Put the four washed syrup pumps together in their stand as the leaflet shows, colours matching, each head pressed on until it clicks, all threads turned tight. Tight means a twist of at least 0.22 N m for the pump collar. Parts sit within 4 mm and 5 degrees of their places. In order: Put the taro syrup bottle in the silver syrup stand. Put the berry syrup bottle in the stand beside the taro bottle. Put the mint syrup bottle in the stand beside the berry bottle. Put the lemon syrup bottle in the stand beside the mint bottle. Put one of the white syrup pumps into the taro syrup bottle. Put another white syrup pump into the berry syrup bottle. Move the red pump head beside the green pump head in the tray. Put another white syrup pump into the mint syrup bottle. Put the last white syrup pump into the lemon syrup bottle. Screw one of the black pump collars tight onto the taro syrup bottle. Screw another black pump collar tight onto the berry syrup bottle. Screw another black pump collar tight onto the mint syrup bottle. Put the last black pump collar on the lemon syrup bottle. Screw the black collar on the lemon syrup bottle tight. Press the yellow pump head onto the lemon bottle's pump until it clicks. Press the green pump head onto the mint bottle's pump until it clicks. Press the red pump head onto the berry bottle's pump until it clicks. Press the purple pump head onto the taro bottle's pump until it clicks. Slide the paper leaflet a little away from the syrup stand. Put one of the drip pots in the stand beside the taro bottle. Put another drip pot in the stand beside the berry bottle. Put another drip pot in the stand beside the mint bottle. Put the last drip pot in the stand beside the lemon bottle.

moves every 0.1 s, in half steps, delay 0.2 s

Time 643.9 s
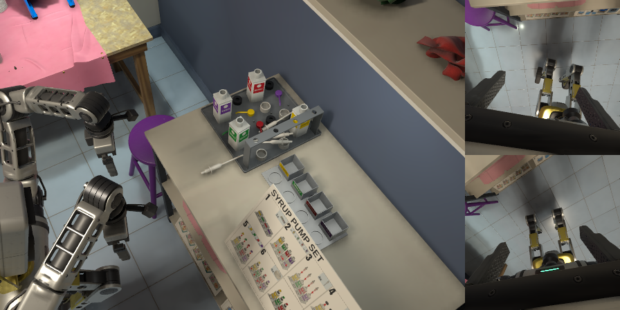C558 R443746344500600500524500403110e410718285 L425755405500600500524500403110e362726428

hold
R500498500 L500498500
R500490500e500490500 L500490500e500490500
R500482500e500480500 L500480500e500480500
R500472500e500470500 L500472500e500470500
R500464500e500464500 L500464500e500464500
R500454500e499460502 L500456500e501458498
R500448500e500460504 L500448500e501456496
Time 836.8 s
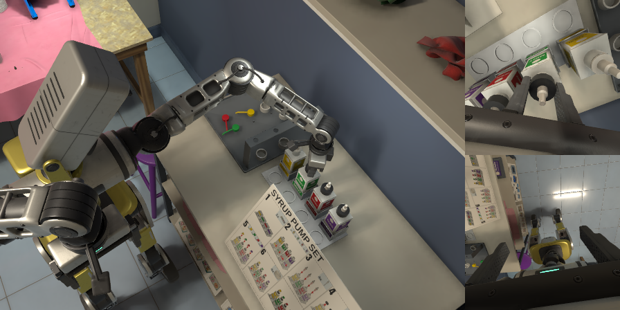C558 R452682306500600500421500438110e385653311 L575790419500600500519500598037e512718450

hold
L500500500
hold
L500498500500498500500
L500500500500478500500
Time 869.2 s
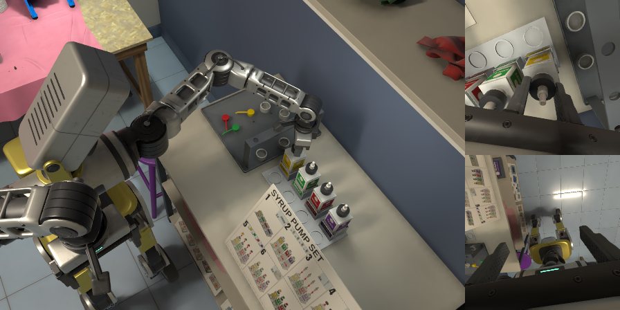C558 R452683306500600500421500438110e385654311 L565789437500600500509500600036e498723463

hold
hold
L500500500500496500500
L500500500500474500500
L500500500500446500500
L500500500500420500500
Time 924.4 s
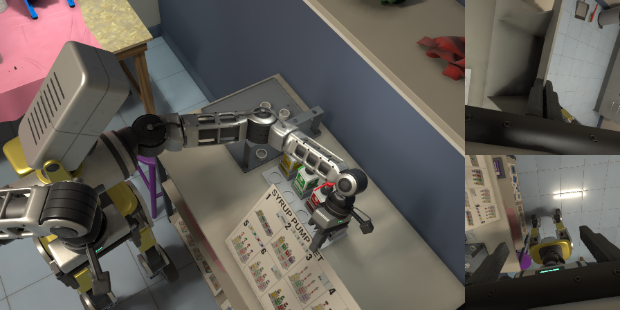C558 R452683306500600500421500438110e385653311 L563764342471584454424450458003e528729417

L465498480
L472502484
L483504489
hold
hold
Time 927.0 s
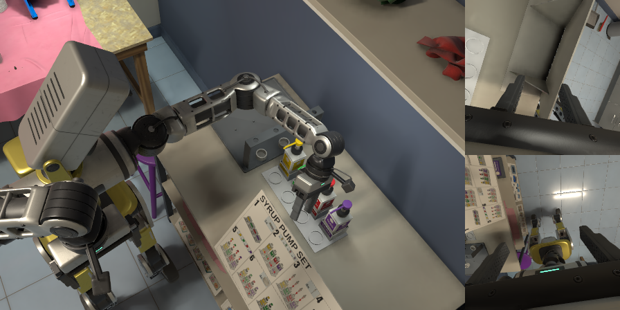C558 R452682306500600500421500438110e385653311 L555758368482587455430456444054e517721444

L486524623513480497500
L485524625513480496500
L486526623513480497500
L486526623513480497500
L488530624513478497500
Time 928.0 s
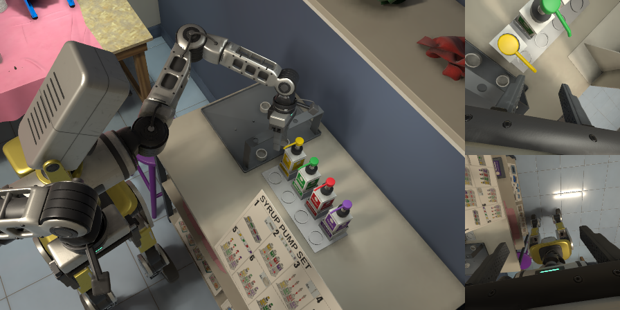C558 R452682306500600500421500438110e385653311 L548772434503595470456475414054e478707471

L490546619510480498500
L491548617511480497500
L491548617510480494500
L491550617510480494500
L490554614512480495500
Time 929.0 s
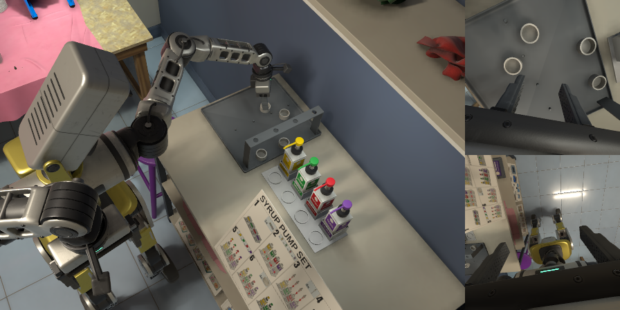C558 R452683306500600500421500438110e385653311 L542799496519598492490494401054e469720475

L501532530505492494500
L505530512
L508524502
hold
L500502500
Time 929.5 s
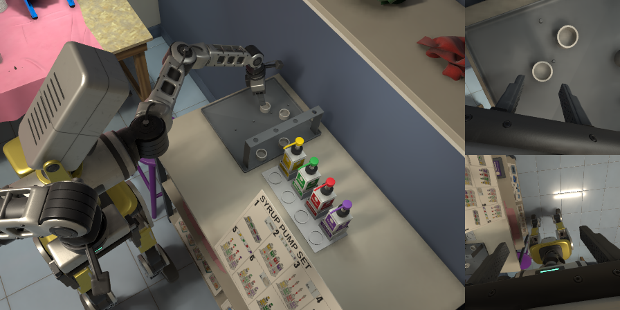C558 R452682306500600500421500438110e385653311 L541809508526597499498499400054e470728475

hold
hold
L505516498
L510532498
L514542498
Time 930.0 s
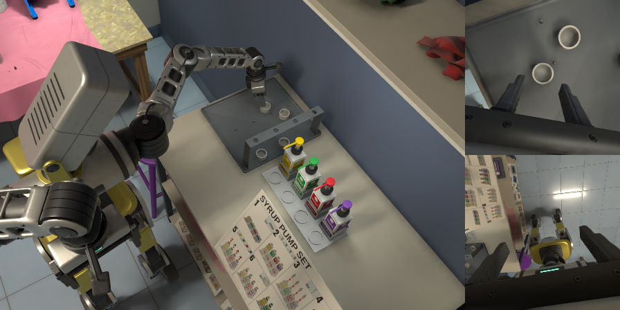C558 R452682306500600500421500438110e385653311 L542810508526597499498500400054e471729474

L512544499
L510538498
L507528499
L504514500
hold
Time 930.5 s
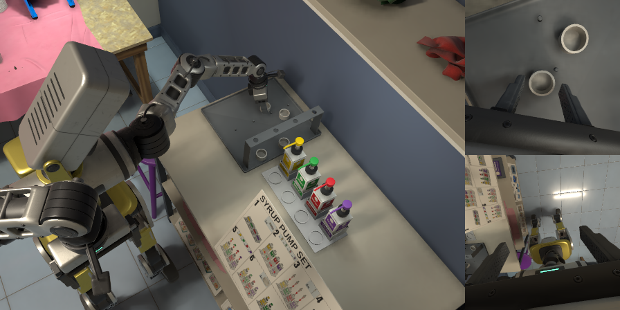C558 R452682306500600500421500438110e385653311 L545820508526597499498500400054e476737472

hold
hold
L500500500500500500460
L500500500500500500460
L500500500500500500460
L500500500500500500490
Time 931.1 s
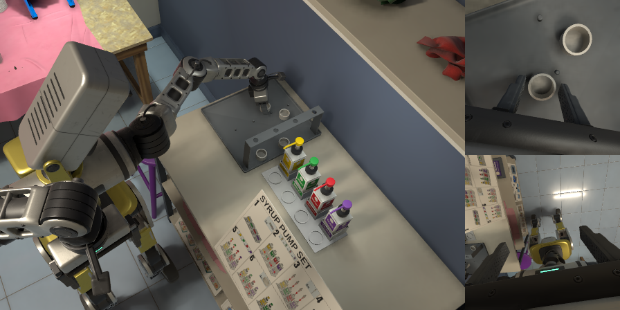C558 R452683306500600500421500438110e385653311 L545822508526597499498500400039e477739471

L500500500500500500490
L500500500500500500490
L500492500
L500478500
L499464493
L498456481502498501500
L499446463501496503500
L499434445501492503500e480418512
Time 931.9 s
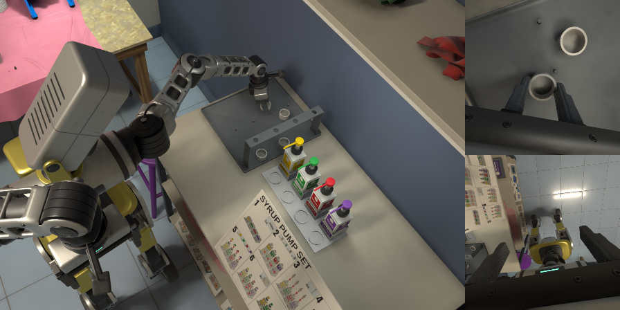C558 R452683306500600500421500438110e385653311 L545818507526597499498500400039e475735472

L501424428502490505500e482410504
L498422416502490505500e488410498
L499424407502490505500e491414491
L499426402502488505500e493424487
L500430399501488503500e497436485
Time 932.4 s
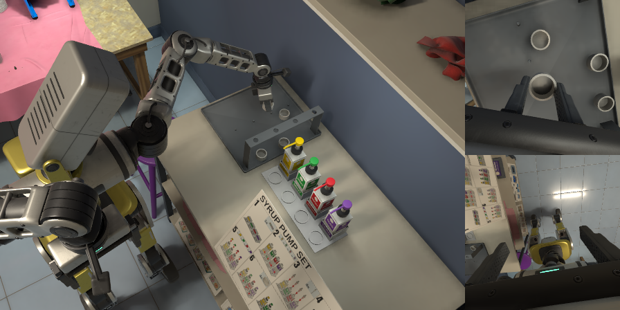C558 R452683306500600500421500438110e385653311 L545800492522597504506502400039e470714474

L500438396500488500500
L499452389499488497500
L499470385498488495500
L500492383497488492500
L501516381498488490500
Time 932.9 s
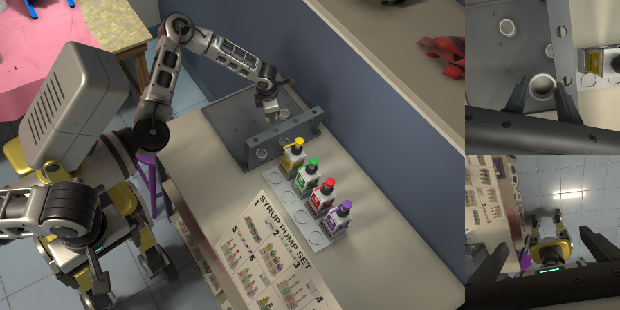C558 R452682306500600500421500438110e385653311 L544783464521598508516504401039e470697470

L502538384497488489500e556510488
L505554390496486491500e571534489
L511564395495486493500e583550484
L517570401495486493500
L525572405496488495500
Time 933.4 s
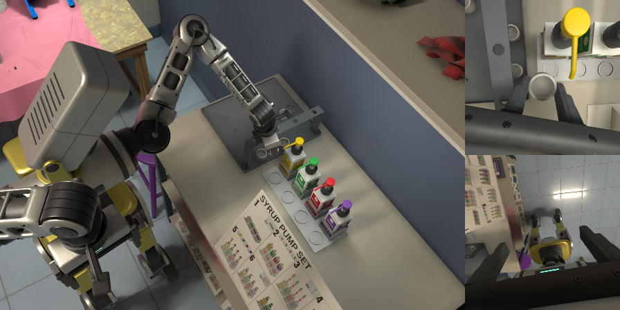C558 R452683306500600500421500438110e385653311 L545788433528596509527501404039e482696466

L533572409493490501500
L545570413493490505500
L555562416493492510500
L563550413495492513500
L569534414497492514500
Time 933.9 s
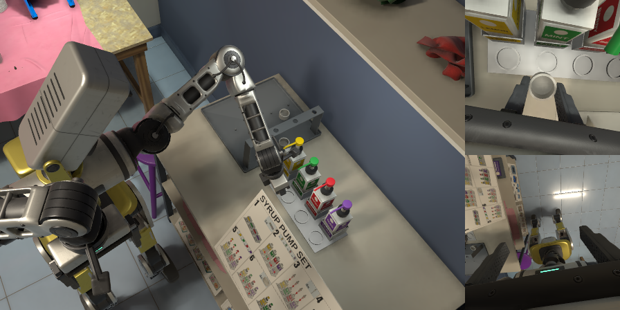C558 R452682306500600500421500438110e385653311 L552808408527596507537496407039e507714455

L569524414500492509500
L570516417504492502500
L566508424506492497500e538542409
L561502439506494492500e528526420
L549500458506494489500e517518441
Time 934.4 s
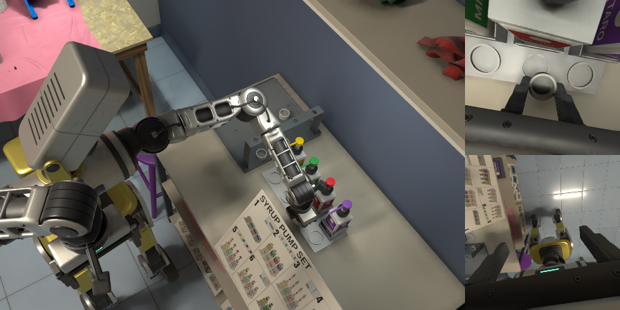C558 R452682306500600500421500438110e385653311 L570817385517598508545499411039e522733434

L531504475504496493500e509516462
L518504487e502514479
L507502495501500498500e499506493
hold
hold
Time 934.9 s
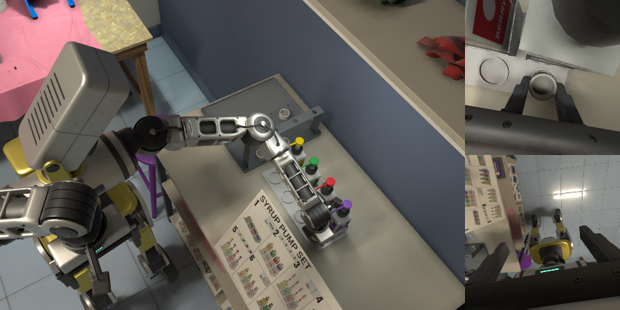C558 R452682306500600500421500438110e385653311 L581818374522597512549500413039e526738419

hold
L502492501
L501482503
L501468503
L500460500
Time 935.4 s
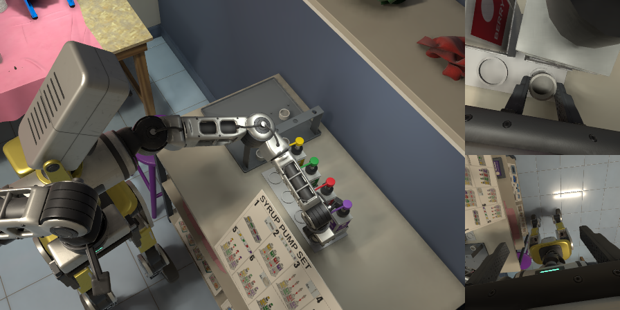C558 R452683306500600500421500438110e385653311 L581817375522597513549500413039e526738419

L500464500
L500474500
L500484500
hold
hold
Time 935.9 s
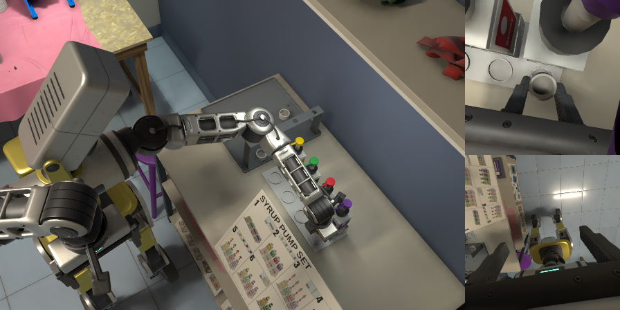C558 R452683306500600500421500438110e385653311 L581809375522597513549500413039e526735422

hold
L500512500
L500522500
L500528500
L500526500
L498526499
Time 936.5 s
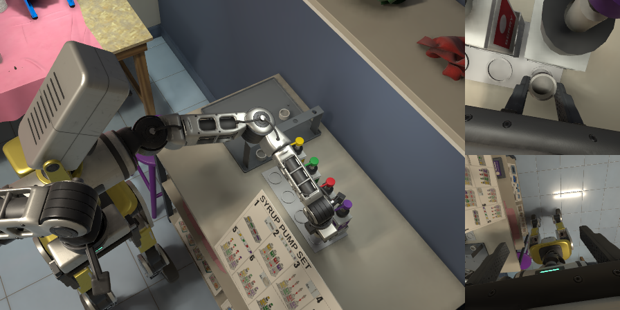C558 R452683306500600500421500438110e385653311 L581811375522597513549500413039e526736421

L500526500
L500526500
L500524500
L500524500
L500520500
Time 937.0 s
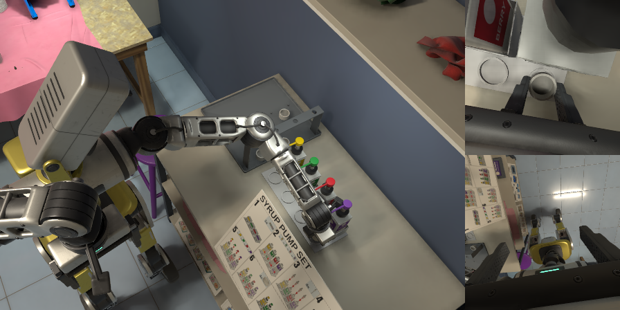C558 R452683306500600500421500438110e385653311 L581818375522597513549500413039e526739419

L500512500
hold
hold
hold
L500502500500500500515
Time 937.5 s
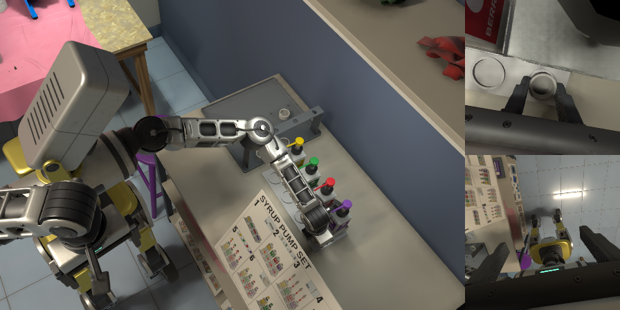C558 R452682306500600500421500438110e385653311 L581822375522597513549500413039e526740418

hold
hold
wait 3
L498492499
L495476497
L488468498498500499500
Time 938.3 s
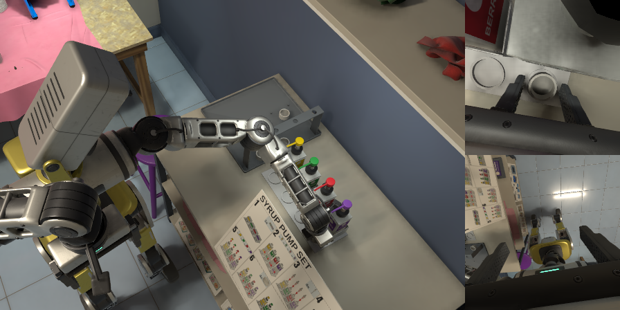C558 R452682306500600500421500438110e385653311 L581822375522597513549500413054e526740418

L479472505496502503500
L467484521491504504500
L453498543487506507500
L439502565486508506500
L432496580486508502500
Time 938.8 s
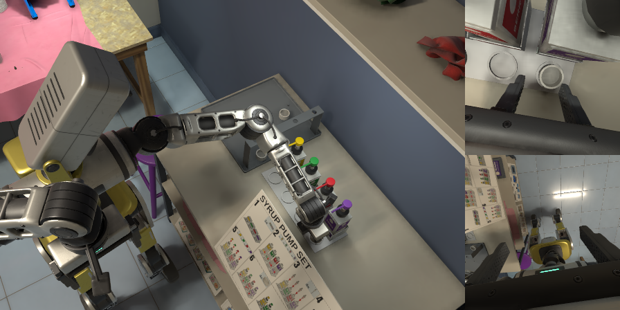C558 R452683306500600500421500438110e385653311 L575816377521597508547497412054e525736425

L429484589489508494500
L428472596495506488500
L431458595502504488500e430424579
L435444595508500488500
L444434595511498492500
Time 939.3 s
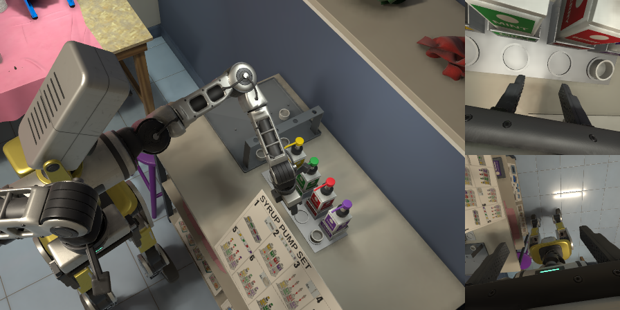C558 R452683306500600500421500438110e385653311 L557812400526597498540488409054e513720449

L458428600513498497500
L469426603511500501500
L478428608511500506500
L489438613508498506500e417448518
L499452619506498505500e430466513
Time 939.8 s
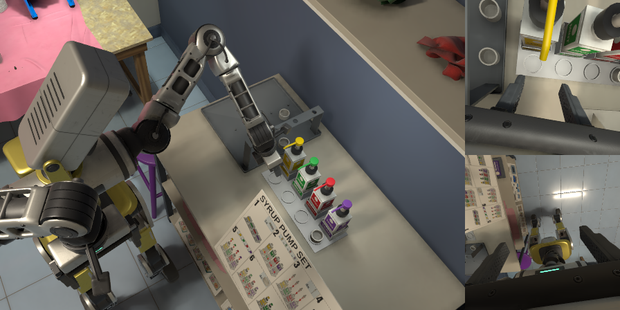C558 R452683306500600500421500438110e385653311 L545793427530595507540494409054e490700463

L508468624504496505500e447484511
L515484627502496505500e465500511
L521500626500496504500e482520513
L525516626501494503500e499534515
L528534620501494503500
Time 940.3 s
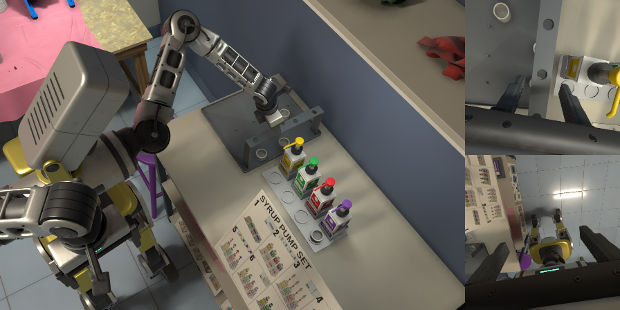C558 R452683306500600500421500438110e385653311 L546784459525596511543499410054e474692467

L534552612
L537566598502496501500
L537572585
L533566567502498501500
L527554548
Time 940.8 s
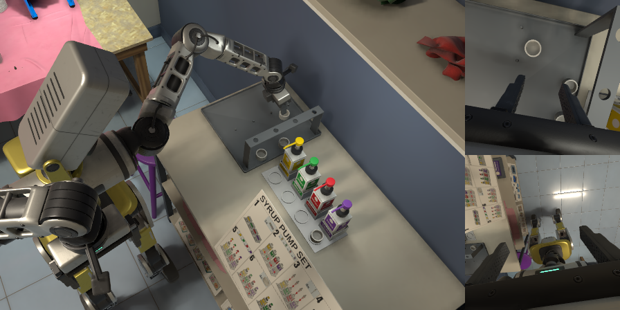C558 R452683306500600500421500438110e385653311 L555796488523597512548499412054e479706471

L520544531
L515538515
L509528505
hold
hold
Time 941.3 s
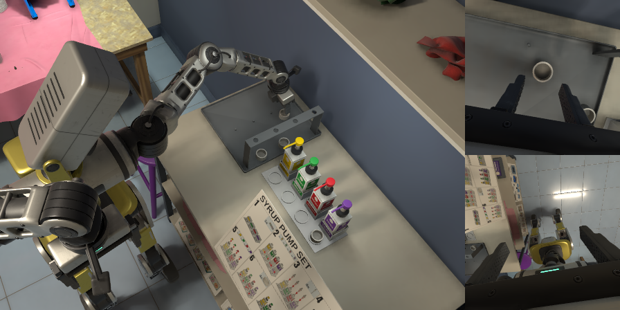C558 R452682306500600500421500438110e385653311 L560809498523597512548500412054e489721468

hold
L502484492501498503488
L506466480500498504500
L507444465499498506500
L508430454498498508500
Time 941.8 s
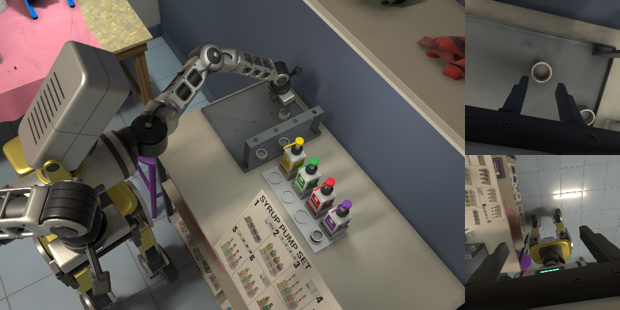C558 R452682306500600500421500438110e385653311 L561808497521597513549501413042e489721468

L515418440499500511500
L522416426499500511500
L530426412500498513500
L534440403500498513500
L540454392499498515500
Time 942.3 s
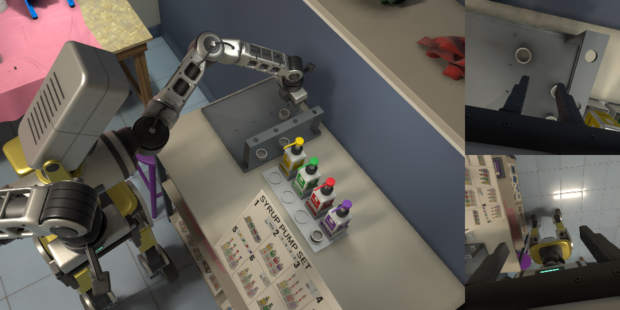C558 R452683306500600500421500438110e385653311 L565788482513598512549504413042e490709467

L544462390499498515500
L544470388501498516500
L544472388501498516500
L545474386501498516500
L544476388501498516500
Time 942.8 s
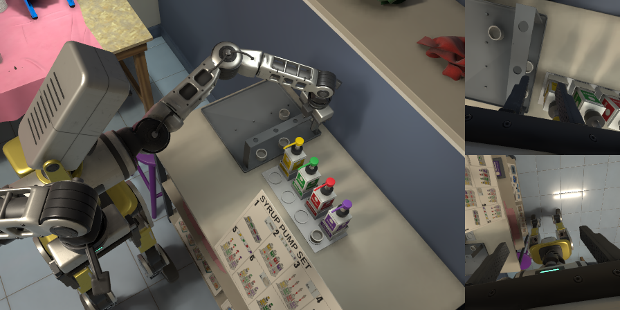C558 R452683306500600500421500438110e385653311 L576776453499599513550512414042e503710457

L544478388501498516500
L544478385501498516500
L537478380499498511500e557516363
L533474375497500501500
L529472378496500491500
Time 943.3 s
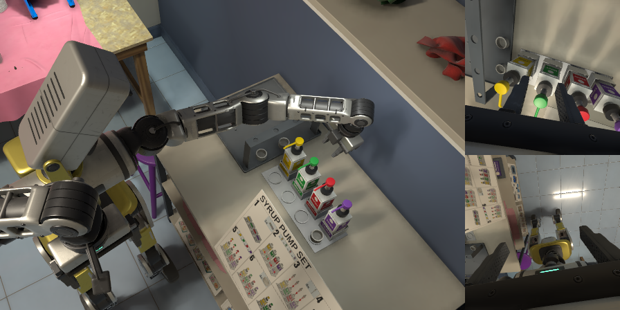C558 R452683306500600500421500438110e385653311 L587770423484598512549518415042e524728431

L525476378492502485500
L522482388490502481500
L517486401490500481500
L511494422490500484500
L509504444491500486500
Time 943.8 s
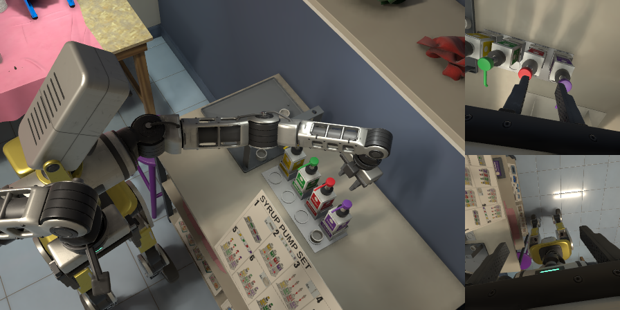C558 R452683306500600500421500438110e385653311 L594764392495600506550508414042e530726410

L506518471
L503526490
L500520500
hold
hold
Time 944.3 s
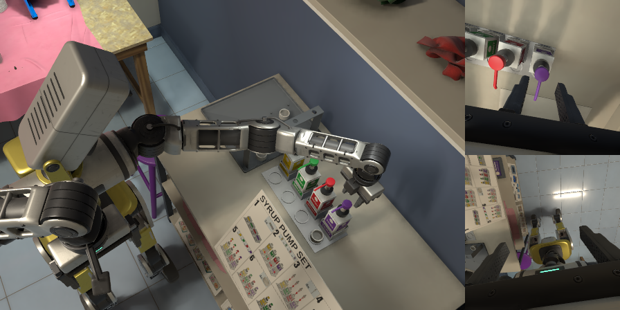C558 R452683306500600500421500438110e385653311 L595767382502600502551500414042e530729408

hold
L500516500500502500500
L500534500500504500500
L500544500
L500546500
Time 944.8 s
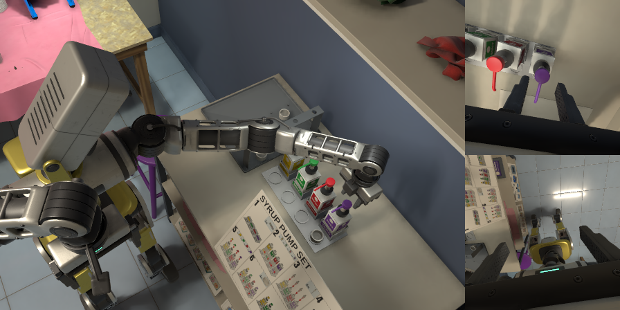C558 R452683306500600500421500438110e385653311 L595770382502600502550500413042e529730409

L502540501
L502528501
L500514500
hold
L500500500
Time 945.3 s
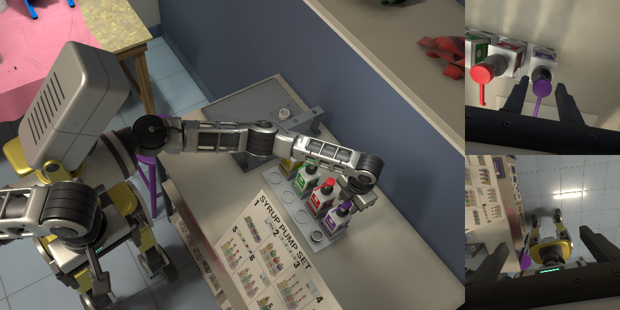C558 R452683306500600500421500438110e385653311 L595779382502600502549500413042e529734410

hold
L500500500500500500460
L500500500500500500460
L500500500500500500460
L500500500500500500490
L500500500500500500490
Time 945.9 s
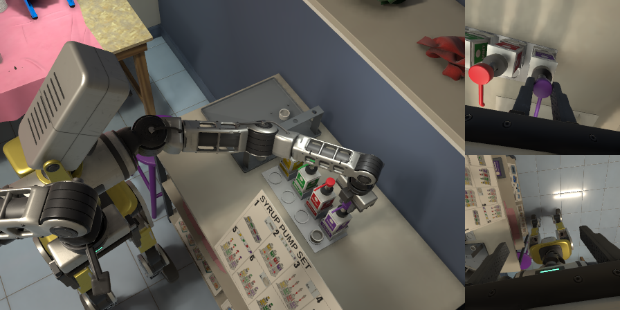C558 R452683306500600500421500438110e385653311 L595780382502600501549500413026e529735410

L500500500500500500490
hold
L500502500501500498500
L500506500502500496500
L502506501504500493500e498500517
L502508501505500491500
L502508501506500489500
L502508501508500488500
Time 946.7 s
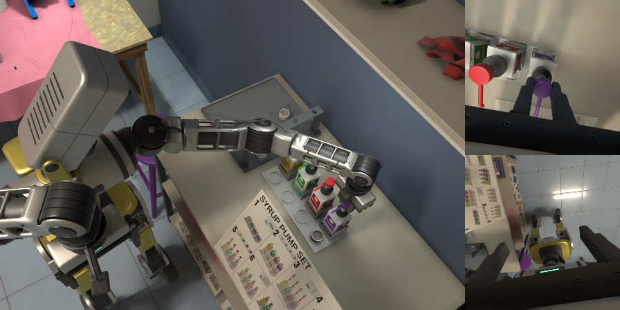C558 R452682306500600500421500438110e385653311 L595780382506600503549500413026e528735412

L500510500508500488500
L500510500505500491500
L502514501503500495500
L502516501504500497500
L502516501
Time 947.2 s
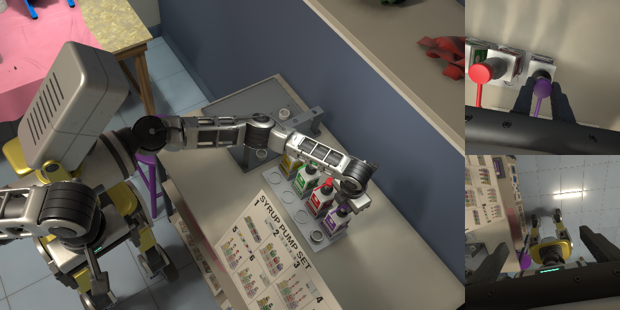C558 R452682306500600500421500438110e385653311 L595780382516598508549499413026e527736417

L502514501
L502508501
L500500500499502502500
hold
L500500500499500502500
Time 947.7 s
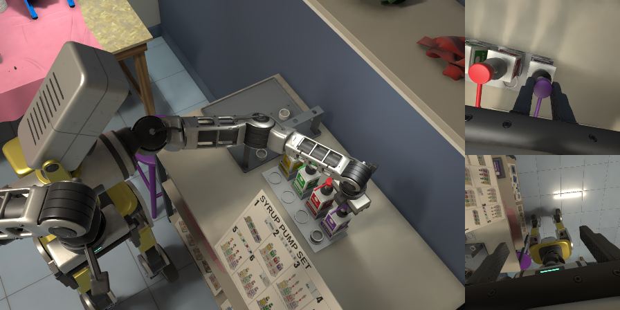C558 R452683306500600500421500438110e385653311 L595780382517598509549500413026e527736417

hold
hold
L502494501
L500490500
hold
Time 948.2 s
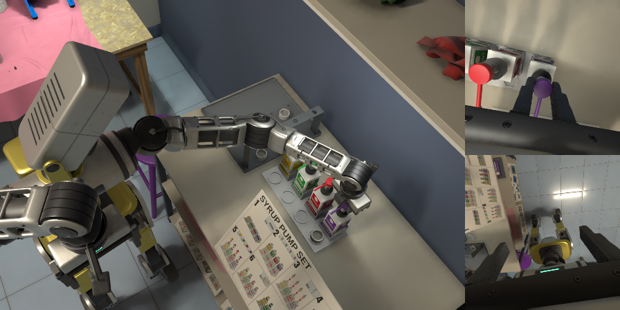C558 R452682306500600500421500438110e385653311 L595780382516598509549500413026e527736417

hold
hold
L502504501
L500508500
L500508500
hold
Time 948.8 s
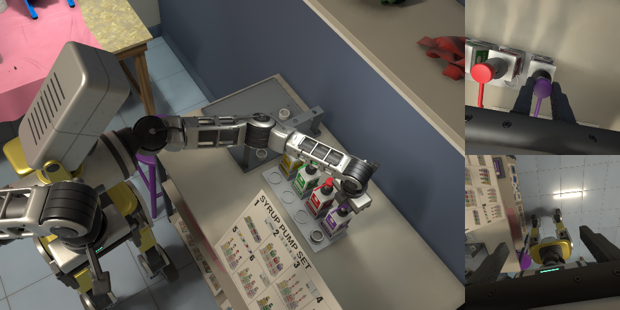C558 R452682306500600500421500438110e385653311 L595779382516598509549500413026e527735417

hold
hold
L501500498500500500528
hold
hold
hold
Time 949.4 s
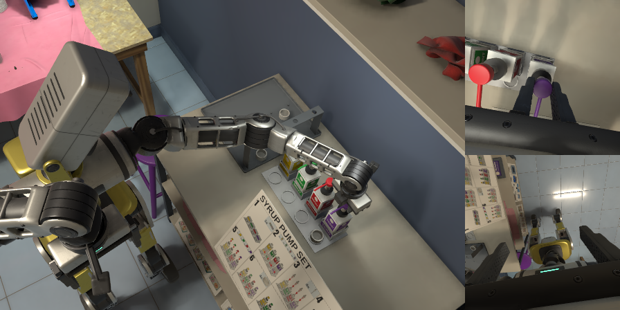C558 R452682306500600500421500438110e385653311 L595780382516598509549500413032e527736417

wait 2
L498492499
L496476498
L492464503
L488462510499502497500
L485466528498504495500
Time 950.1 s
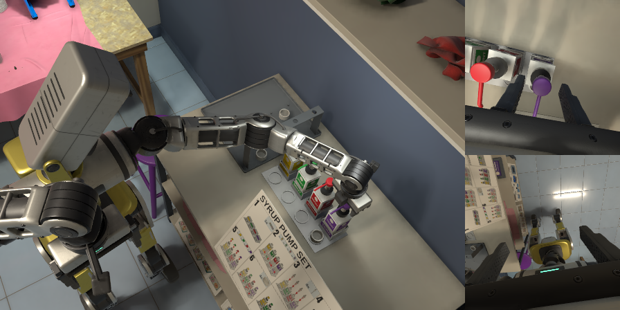C558 R452683306500600500421500438110e385653311 L595777382516598509549500413054e528735417

L480470557497506494500
L473478583494510490500
L466486604493514487500
L464496614495514488500
L464502618497514489500e413394599
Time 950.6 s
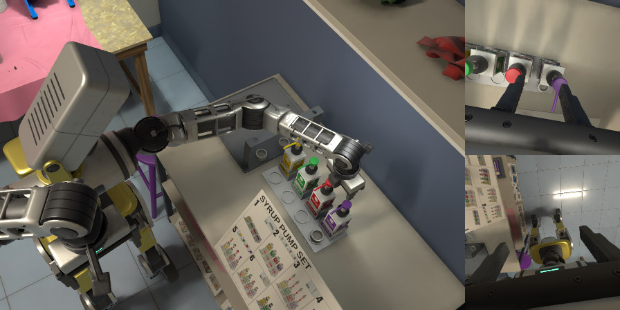C558 R452683306500600500421500438110e385653311 L590769393522597505545495411054e523730434

L465510619497514492500e415412573
L466516622498514495500
L466520622502514496500
L467524620504512497500
L465528619503512499500
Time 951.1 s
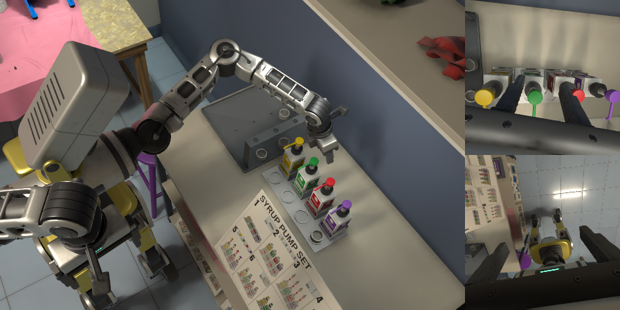C558 R452683306500600500421500438110e385653311 L581771424531595499532489406054e501705458

L464528618503514499500
L462530618505514498500
L461534615505514498500
L460540612504514500500
L460546612504516500500
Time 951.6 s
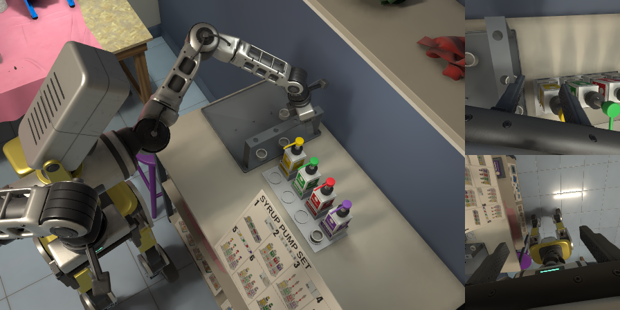C558 R452682306500600500421500438110e385653311 L571778456533594498520491402054e486702466

L462554609507516499500
L466564602507514499500
L473572592507512499500
L480572578509512500500
L487564556507510499500
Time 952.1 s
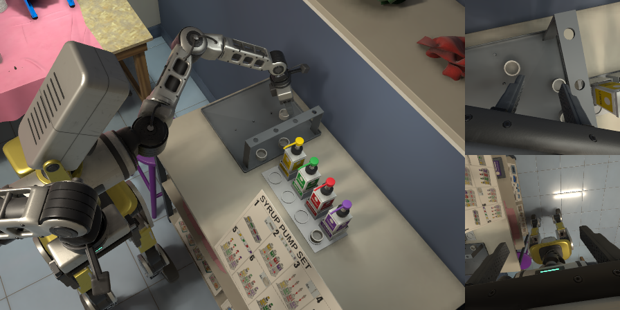C558 R452682306500600500421500438110e385653311 L561791485534594497506495400054e477712472

L493550539504506500500
L499540524504504500500
L506534510
L510524503
L507512499
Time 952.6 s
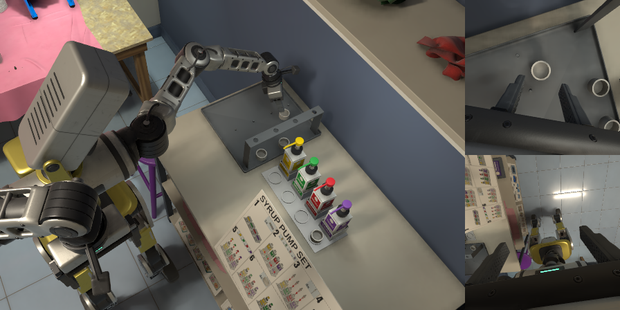C558 R452682306500600500421500438110e385653311 L558807499534594499498500400054e480726472

L500502500
hold
hold
hold
L507516499
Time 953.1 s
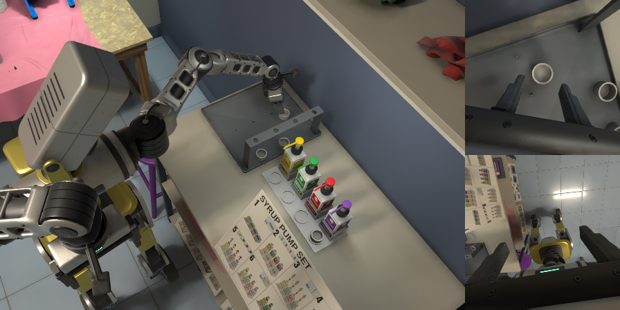C558 R452682306500600500421500438110e385653311 L559810500534594500498500400054e481728471

L512534499
L516544499
L515544501
L514536498
L512526499
